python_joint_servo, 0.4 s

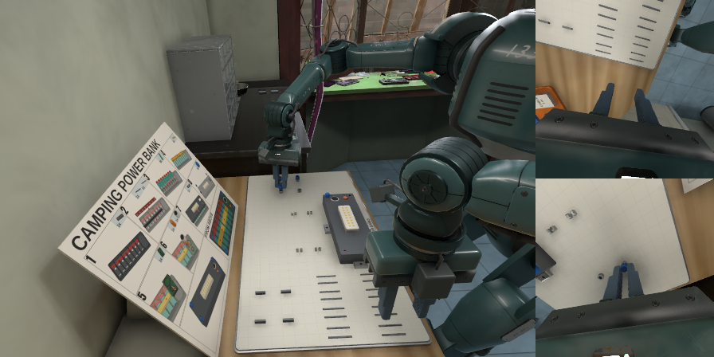R joints 87 37 -106 90 -93 72 -20, 496 -185 42, 1 0 -100, 96 -29 1, 11. L joints 96 73 -101 125 -91 85 -39, 361 297 137, 0 -1 -100, -100 1 0, 37. Torso joints 347. Base. Camera 530 539 499, 0 -86 -52, -100 3 -5
right.servo_j([1.522, 0.650, -1.856, 1.570, -1.617, 1.252, -0.343])
right.gripper.move(0.011)
left.servo_j([1.682, 1.277, -1.755, 2.176, -1.585, 1.484, -0.684])
left.gripper.move(0.037)
torso.move(0.347)
base.move(0.000, 0.000, 0.000)

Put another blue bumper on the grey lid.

right.servo_j([1.598, 0.700, -1.860, 1.802, -1.614, 1.299, -0.040])
right.gripper.move(0.000)
left.servo_j([1.666, 1.278, -1.741, 2.176, -1.589, 1.486, -0.684])
torso.move(0.348)
